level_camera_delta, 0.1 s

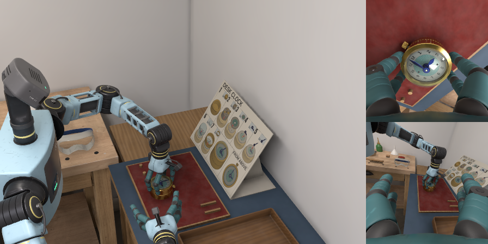R -77 1014 1075, -19 7 98, 96 -22 20, 112, tips 19 -66 131, 19 66 131, -19 66 131, -19 -66 131. L -83 1221 1415, -1 100 0, -55 0 -83, 72, tips 19 43 131, 19 -45 131, -19 -45 131, -19 43 132. Base. Camera 1277, 0 56 83, 100 0 0

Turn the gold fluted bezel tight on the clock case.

R500500500500500500500 L500501500500554500485t500482499i500528497m500526498r500477498 B500500500
